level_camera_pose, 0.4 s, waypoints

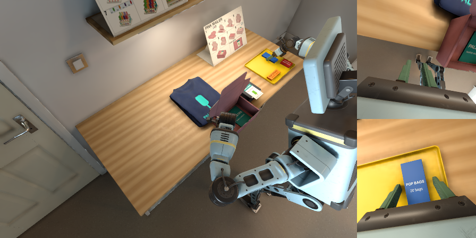R 737 1070 1275, -31 89 34, 74 1 67, 81. L 230 957 485, 7 100 5, 74 -8 67, 28. Base. Camera 1090, 0 84 54, 100 0 0
R684768569469589534574501567081 L557739371507600505574492567028 B500500500

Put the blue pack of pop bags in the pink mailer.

R684768569470589533574500567045 L558739371506600506574492567028
